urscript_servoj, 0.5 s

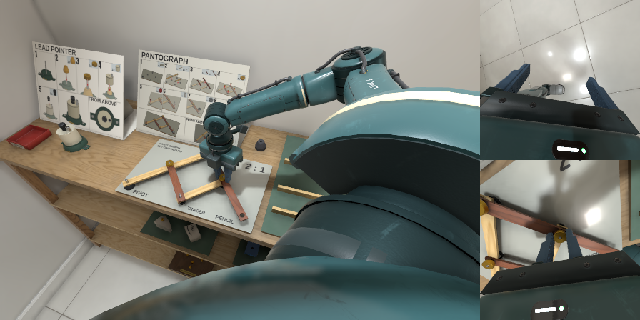R joints 72 67 -99 101 78 -67 116, 411 -355 896, -1 0 -100, -98 -20 1, 24. L joints 28 6 -118 30 66 -59 138, 200 255 547, -31 47 -82, 92 -6 -38, 110. Torso joints 499. Base. Head -48 46. Camera 82 -60 1427, 46 -52 -72, -75 -66 0
servoj([1.2618, 1.1616, -1.7311, 1.7601, 1.3547, -1.1694, 2.0173]) # right
rq_move(200) # right
servoj([0.4900, 0.1024, -2.0635, 0.5177, 1.1442, -1.0260, 2.4020]) # left
rq_move(0) # left
set_torso([0.499])
set_base([0.000, 0.000, 0.0000])
set_head([-0.8459, 0.8102])

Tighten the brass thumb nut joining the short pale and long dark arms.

servoj([1.2255, 1.1638, -1.6851, 1.7581, 1.3486, -1.1832, 2.4881]) # right
rq_move(255) # right
